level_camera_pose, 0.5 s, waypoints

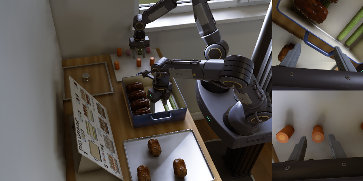R 19 1002 1360, 0 100 0, -98 0 -21, 45. L 104 939 893, 0 100 0, 74 0 67, 68. Base. Camera 1946, 0 68 73, 100 0 0
R505750590500600500402500479045 L526735473500600500574500567068 B500500500

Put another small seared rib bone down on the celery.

L521745443500600500595500532068
